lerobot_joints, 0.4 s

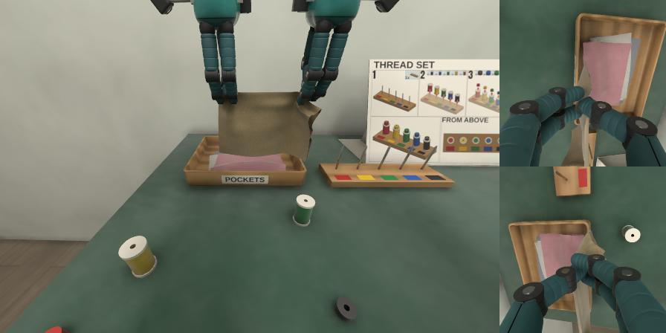R joints 94 45 -68 94 86 -90 -114, 506 -78 213, 17 2 -99, -98 -5 -17, 0, tips 0 -4 145, 12 -4 145, -12 4 148. L joints 107 45 -86 94 -85 78 74, 501 60 212, 17 -1 -99, 98 5 17, 0, tips 0 4 142, 12 -6 145, -12 -7 145. Torso joints 481. Base. Head 3 32. Camera 198 5 258, 85 5 -53, 5 -100 0
{"right_j1.pos": 94.3, "right_j2.pos": 45.3, "right_j3.pos": -68.4, "right_j4.pos": 94.3, "right_j5.pos": 85.6, "right_j6.pos": -89.8, "right_j7.pos": -114.3, "right_grip.pos": 0, "right_thumb_x.pos": 0.0, "right_thumb_y.pos": -3.9, "right_thumb_z.pos": 144.9, "right_index_x.pos": 11.5, "right_index_y.pos": -4.3, "right_index_z.pos": 144.6, "right_middle_x.pos": -11.5, "right_middle_y.pos": 3.9, "right_middle_z.pos": 148.1, "left_j1.pos": 106.9, "left_j2.pos": 45.0, "left_j3.pos": -85.7, "left_j4.pos": 93.9, "left_j5.pos": -84.8, "left_j6.pos": 78.2, "left_j7.pos": 73.5, "left_grip.pos": 0, "left_thumb_x.pos": 0.0, "left_thumb_y.pos": 3.9, "left_thumb_z.pos": 141.7, "left_index_x.pos": 11.5, "left_index_y.pos": -6.3, "left_index_z.pos": 144.7, "left_middle_x.pos": -11.5, "left_middle_y.pos": -7.3, "left_middle_z.pos": 144.7, "t1.pos": 481.5, "forward.pos": 0.0, "left.pos": 0.0, "turn_left.pos": 0.0, "pan.pos": 3.1, "tilt.pos": 32.1}

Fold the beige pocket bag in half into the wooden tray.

{"right_j1.pos": 96.3, "right_j2.pos": 39.9, "right_j3.pos": -70.4, "right_j4.pos": 85.1, "right_j5.pos": 81.8, "right_j6.pos": -86.3, "right_j7.pos": -117.4, "right_grip.pos": 0, "right_thumb_x.pos": 0.0, "right_thumb_y.pos": 20.5, "right_thumb_z.pos": 129.5, "right_index_x.pos": 11.5, "right_index_y.pos": -19.7, "right_index_z.pos": 135.5, "right_middle_x.pos": -11.5, "right_middle_y.pos": -19.8, "right_middle_z.pos": 135.3, "left_j1.pos": 105.7, "left_j2.pos": 46.0, "left_j3.pos": -86.4, "left_j4.pos": 88.9, "left_j5.pos": -88.1, "left_j6.pos": 76.2, "left_j7.pos": 68.4, "left_grip.pos": 0, "left_thumb_x.pos": 0.0, "left_thumb_y.pos": -12.1, "left_thumb_z.pos": 132.4, "left_index_x.pos": 11.5, "left_index_y.pos": 8.2, "left_index_z.pos": 137.6, "left_middle_x.pos": -11.5, "left_middle_y.pos": 7.4, "left_middle_z.pos": 137.7, "t1.pos": 481.1, "forward.pos": 0.0, "left.pos": -0.2, "turn_left.pos": 0.0, "pan.pos": 3.1, "tilt.pos": 32.1}
